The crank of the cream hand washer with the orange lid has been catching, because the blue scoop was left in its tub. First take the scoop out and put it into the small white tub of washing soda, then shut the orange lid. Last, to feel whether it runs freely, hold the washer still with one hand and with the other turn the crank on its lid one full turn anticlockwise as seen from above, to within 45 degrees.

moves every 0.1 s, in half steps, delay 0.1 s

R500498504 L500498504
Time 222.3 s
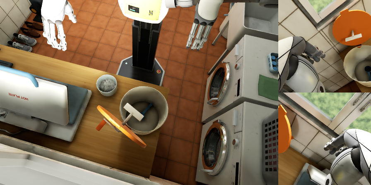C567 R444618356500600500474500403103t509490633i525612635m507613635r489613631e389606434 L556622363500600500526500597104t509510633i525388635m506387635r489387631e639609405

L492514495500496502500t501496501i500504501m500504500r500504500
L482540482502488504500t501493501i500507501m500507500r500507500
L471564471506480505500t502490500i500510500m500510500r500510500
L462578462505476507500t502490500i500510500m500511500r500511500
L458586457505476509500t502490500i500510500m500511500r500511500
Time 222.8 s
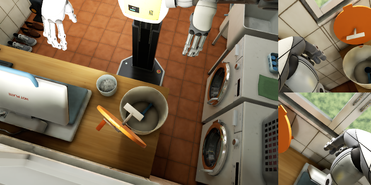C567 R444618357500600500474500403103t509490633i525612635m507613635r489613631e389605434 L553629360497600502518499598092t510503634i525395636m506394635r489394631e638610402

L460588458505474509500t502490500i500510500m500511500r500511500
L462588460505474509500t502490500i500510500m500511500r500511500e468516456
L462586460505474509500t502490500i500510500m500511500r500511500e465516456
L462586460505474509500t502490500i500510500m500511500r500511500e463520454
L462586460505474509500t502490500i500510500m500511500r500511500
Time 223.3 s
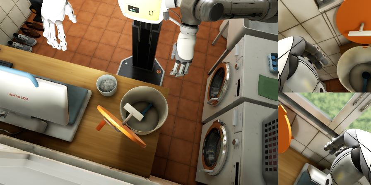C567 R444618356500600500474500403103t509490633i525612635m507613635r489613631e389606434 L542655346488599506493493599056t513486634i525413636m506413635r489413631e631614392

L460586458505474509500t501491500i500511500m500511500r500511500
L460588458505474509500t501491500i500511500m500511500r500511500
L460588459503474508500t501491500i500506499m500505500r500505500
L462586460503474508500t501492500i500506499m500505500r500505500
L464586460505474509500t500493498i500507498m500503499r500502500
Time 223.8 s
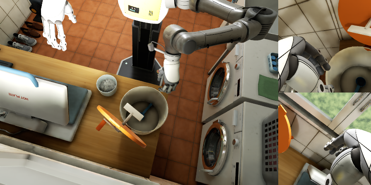C567 R444618356500600500474500403103t509490633i525612635m507613635r489613631e389606434 L531678335480598508471486595028t515472634i525427635m506428635r489427631e620622379

L464590462505474509500t500501500i500501500m500502500
L466592464503476506500t500500501i500500501e450546460
L469592467503478506500t500493499i500502500m500502500e450548464
L473594471503480506500t502481494i499509497m500506498e455552469
L478598476503480506500t500499500i500501500m500501500e461556474
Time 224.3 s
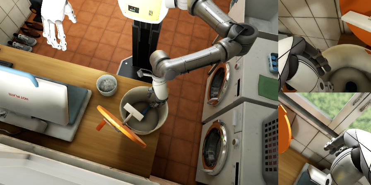C567 R444618356500600500474500403103t509490633i525612635m507613635r489613631e389605434 L523702324472596507452479585017t516465633i525432635m506431635r489429631e608633368

L482600480501482506500t499507502i500496501m500498501
L486602484502484504500m500496501
L491602489502488504500
L494604495502490504500
L498606498500492502500
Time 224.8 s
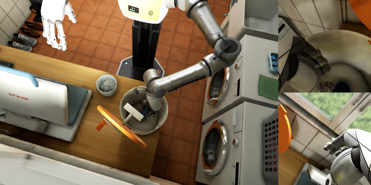C567 R444618356500600500474500403103t509490633i525612635m507613635r489613631e389605435 L518729319467594506442475578022t515468634i525430635m506430635r489429631e600648363

L498604500500492502500
L500590500500494502500
L502572502500494502500
L500546502500496502500
L500518502
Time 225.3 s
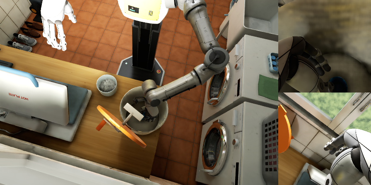C567 R444618356500600500474500403103t509490633i525612635m507613635r489613631e389605435 L518753319465593505438473574022t515468634i525430635m506430635r489429631e595663362

hold
L500496502
hold
L498510500
L494528495
L492540495
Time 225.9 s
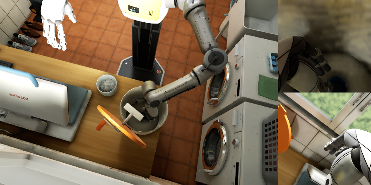C567 R444618356500600500474500403103t509490633i525612635m507613635r489613631e389605435 L517755318464593505438473574022t515468634i525430635m506430635r489429631e595665362

L494542495
L498538498
L500534500
L502524504
hold
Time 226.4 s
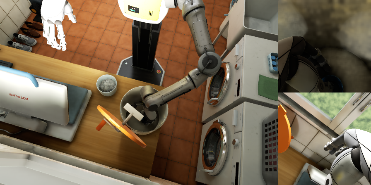C567 R444618356500600500474500403103t509490633i525612635m507613635r489613631e389605434 L516764317464593505438473573022t515468634i525430635m506430635r489429631e591672362

hold
Lt500499500
Lt501496500i500503500m500504500r500504500
Lt501494500i500504500m500505500r500505500
Li500504500r500505500
Lt501496500i500505500m500505500r500505500
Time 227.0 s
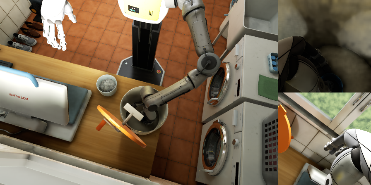C567 R444618356500600500474500403103t509490633i525612635m507613635r489613631e389605435 L516767317464593505438473574016t516465634i525432635m506433635r489432631e591673362

L500498502t501496500i500504500m500505500r500505500
Lt501496500i500505500m500505500r500505500
Lt501496500i500505500m500505500r500505500
Lt501496500i500505500m500505500r500505500
Lt501496500i500505500m500505500r500505500
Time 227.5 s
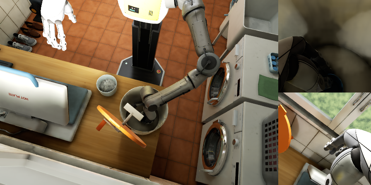C567 R444618356500600500474500403103t509490633i525612635m507613635r489613631e389605435 L516767317464593505438473574003t517459634i525439635m506440635r489440631e591673362

Lt500499499i500501499m500501499r500505500
Lt500494498i499502499m500501499
Lt501489496i499504498m500501498
Lt501488496i499506498m500503499
Lt501488496i499507497m500504498
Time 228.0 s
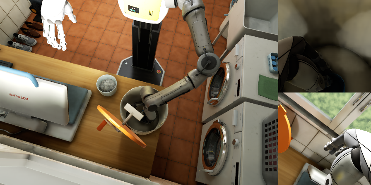C567 R444618356500600500474500403103t509490633i525612635m507613635r489613631e389605435 L516767317464593505438473574000t517457634i524442635m506442635r489446632e591673362

L502484502t501489496m500505498r500501500
L502464502t501489496i499507497
L500440502t501489496
L500424504t501488496
L500408502t501488496
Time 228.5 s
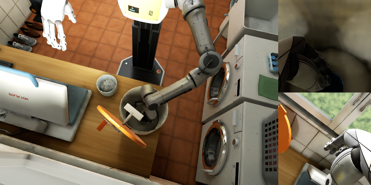C567 R444618356500600500474500403103t509490633i525612635m507613635r489613631e389605435 L516761317464593505438473574000t518456634i525442635m507442635r489447632e592669362

L500400502t501488496m499506498
L500392502t500488496
L500392504t500489496m499506497
L500392502t500488496m500505497
L500394502t500488495
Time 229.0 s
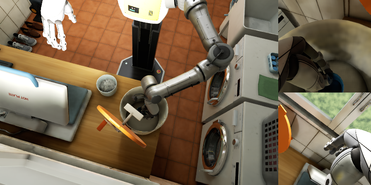C567 R444618356500600500474500403103t509490633i525612635m507613635r489613631e389605435 L516735317464593504438473574000t518456634i525442635m506442636r489447632e597655362

L500404502t500488496
L500422502t500488496
L500450502t500489496
L500476502t500488496
Lt500488496
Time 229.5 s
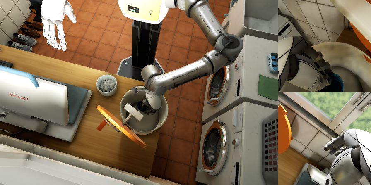C567 R444618356500600500474500403103t509490633i525612635m507613635r489613631e389605434 L516713317464593504438473574000t518456634i525442635m507442635r489447632e599643363

Lt500488496
Lt500489495
Lt500489495
L502498504t500489495
L501498506t500488496
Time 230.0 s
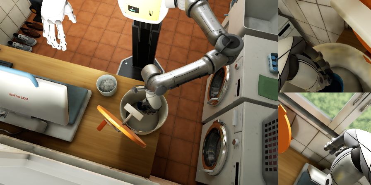C567 R444618356500600500474500403103t509490633i525612635m507613635r489613631e389605434 L516713317464593505438473574000t518456634i525442635m507442635r489447632e599643363

Lt500488496
Lt500488496
Lt500488496
Lt500488496
L497496506500502500500t500488496
L482496518498512496500t500488496
L464496532495522491500t500489496
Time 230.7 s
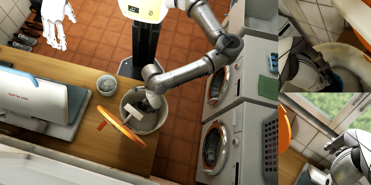C567 R444618356500600500474500403103t509490633i525612635m507613635r489613631e389605435 L516713318464593505438473574000t518456634i525442635m507442635r489447632e599643363

L451496545493530489500t500489496
L442494550493534489500t500489496
L440494554493536487500t500488496
L440494554493536487500t500488496
L442494554493536487500t500489496e445486492
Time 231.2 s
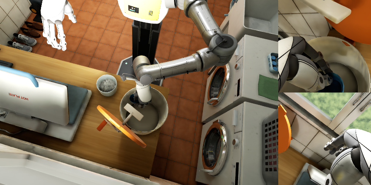C567 R444618356500600500474500403103t509490633i525612635m507613635r489613631e389605434 L504712328475597508458482589000t518456634i525442635m507442635r489447632e590641361

L442494554493536487500t500489496e444486494
L440494554491536489500t500489496e440488496
L440498556493536489500t500489496
L440504556493536487500t500489496
L440510556493536487500t500489496
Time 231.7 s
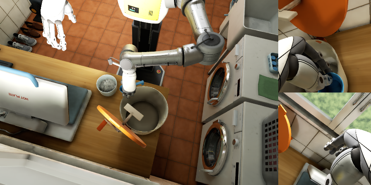C567 R444618356500600500474500403103t509490633i525612635m507613635r489613631e389605434 L490712340488599507484491598000t518456634i525442635m507442635r489447632e575637359

L435520559493536489500t500489496
L433530563493536489500t500489496
L431544565493534489500t500489496
L431554565493532489500t500489496
L435566561493530489500t500489496
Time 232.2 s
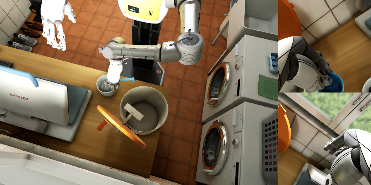C567 R444618356500600500474500403103t509490633i525612635m507613635r489613631e389605434 L471718356502600503519497598000t518456634i525442635m507442635r489447632e555639360

L439572558493528491500t500489496
L441574558495524493500t500489496
L444572556495524493500t500489496
L453560547497520494500t500489496
L464544536496516496500t500489496
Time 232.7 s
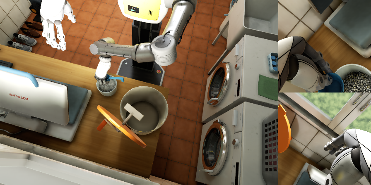C567 R444618356500600500474500403103t509490633i525612635m507613635r489613631e389605434 L454737370511599496542499591000t518456634i525442635m507442635r489447632e532650365

L482522520t499489496
L497506508t499489496
Lt499489496
Lt499489496
Lt499489496
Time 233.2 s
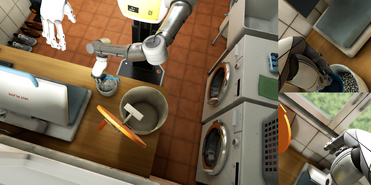C567 R444618356500600500474500403103t509490633i525612635m507613635r489613631e389605434 L449743375513599493548499588000t518456634i525442635m507442635r489447632e526654368

Lt499489496
L502498500t499489496m500506497
Lt499489496
Lt499489496
Lt499488496
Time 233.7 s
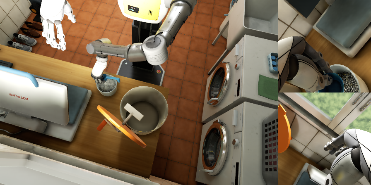C567 R444618357500600500474500403103t509490633i525612635m507613635r489613631e389605434 L449743375513599494548499588000t518456634i525442635m507442635r489447632e526654368

Lt499488496
Lt499488496
L506512503t499488495
L508536503t499488495
L510552503502500500500t499488495
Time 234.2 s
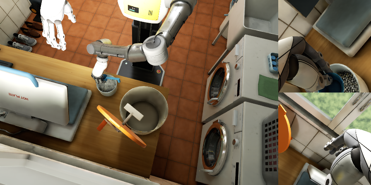C567 R444618356500600500474500403103t509490633i525612635m507613635r489613631e389605434 L449744375513599494548499588000t518456634i525442635m507442635r489447632e526654368

L508554503t499489496i498506498
L506544503t499489496
L506534503t499489496m499505497
L504520502t500495498i500503499m499503499
Lt500501500i501500500m501500500
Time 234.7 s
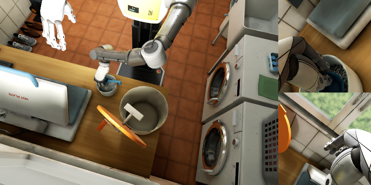C567 R444618356500600500474500403103t509490633i525612635m507613635r489613631e389605434 L451757375513599495548498588000t518456634i524442635m507443635r489447632e525662369

Lm501499500r500499500
Li500499500
Lt500500499i500499500m500499500r500498500
Lt500501500i500498500m500498500r500497500
Lt499505500i500494500m500493500r500494500
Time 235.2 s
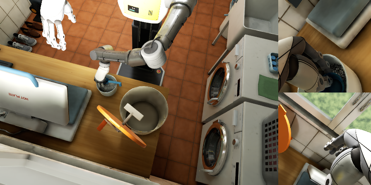C567 R444618356500600500474500403103t509490633i525612635m507613635r489613631e389605434 L451758375513599494548499588001t517458634i525441635m508441635r489446631e525663369

Lt499507501i500493500m499492500r500492500
Lm499494500r500489500
Lm499498500
hold
Lt500501500
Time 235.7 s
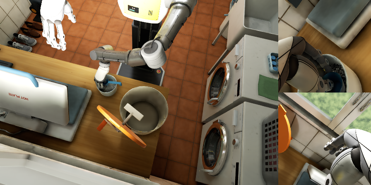C567 R444618356500600500474500403103t509490633i525612635m507613635r489613631e389605434 L451758375513599494548499588015t516465634i525433635m507433635r489434631e525663369

hold
hold
hold
hold
hold
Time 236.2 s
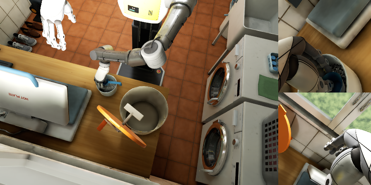C567 R444618356500600500474500403103t509490633i525612635m507613635r489613631e389605434 L451758375513599494548499588015t516465634i525433635m506433635r489433631e525663369

hold
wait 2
L501474506
L499446508t500502500i500498500m500498500r500498500
R504498502 L504418502500502504500t499505500i500495500m500495500r500495500e517450488
L511404491498504504500t499508500i500492500m500492500r500492500e530442481
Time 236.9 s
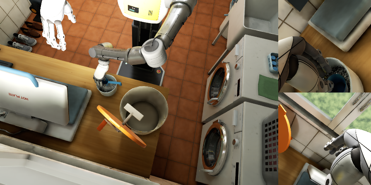C567 R444618356500600500474500403103t509490633i525612635m507613635r489613631e389605434 L450753376513599494548499588016t516466634i525433635m506433635r489432631e525660368

L521398472495504506500t498510500i500490500m500490500r500490500
L527400459493504507500t498511500i500490500m500490500r500490500
L531404451493504509500m500493500r500493500
L529404451493504509500
L531404451493504507500
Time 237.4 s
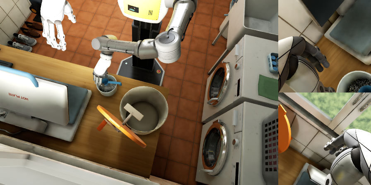C567 R444618356500600500474500403103t509490633i525612635m507613635r489613631e389605434 L455725366506599489551507586044t514480634i525419635m507419635r489419631e538642363

L529404453493506507500
L529404453493506509500
L531406451493504509500
L534406447493504509500
L534408445493506509500
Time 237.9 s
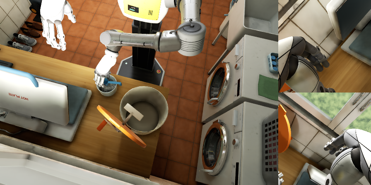C567 R444618356500600500474500403103t509490633i525612635m507613635r489613631e389605435 L462701353497598482554516582045t513480634i525419635m507419635r489418631e556627362

L536412444493506509500
L537414440493504509500
L539418436493504507500
L539420434493504507500
L542422430493504509500
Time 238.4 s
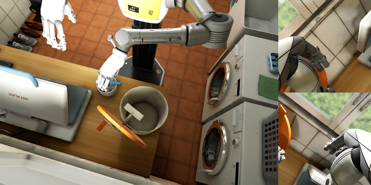C567 R444618356500600500474500403103t509490633i525612635m507613635r489613631e389605435 L472679337489597476556526579045t513480634i525419635m507419635r489418631e575617364

L542428430493504509500
L544430426493504509500
L544432424493506509500
L544434424493506509500
L544434424493504509500
